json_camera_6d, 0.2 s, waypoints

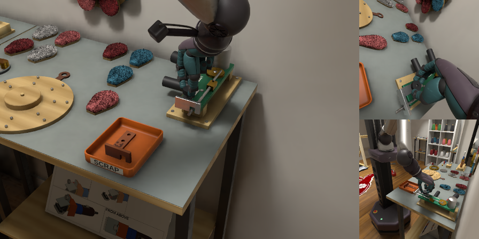R 20 -68 827, -4 80 60, -24 -59 77, 19, tips 15 29 124, 24 62 125, 6 63 125, -10 40 62, -21 40 56. Base. Camera 519, 4 -80 -60
{"arm": {"position": [0.020, -0.068, 0.827], "rotation": [-0.969, 0.113, -0.219, -0.243, -0.593, 0.768], "gripper": 0.019, "thumb": [0.015, 0.029, 0.124], "index": [0.024, 0.062, 0.125], "middle": [0.006, 0.063, 0.125], "ring": [-0.010, 0.040, 0.062], "little": [-0.021, 0.040, 0.056]}, "base": [0.000, 0.000, 0.000]}

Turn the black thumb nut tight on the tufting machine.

{"arm": {"position": [0.020, -0.068, 0.826], "rotation": [-0.942, -0.233, 0.241, 0.332, -0.558, 0.760], "gripper": 0.004, "thumb": [0.017, 0.046, 0.119], "index": [0.022, 0.056, 0.123], "middle": [0.006, 0.055, 0.122], "ring": [-0.010, 0.040, 0.060], "little": [-0.020, 0.040, 0.055]}, "base": [0.000, 0.000, 0.000]}
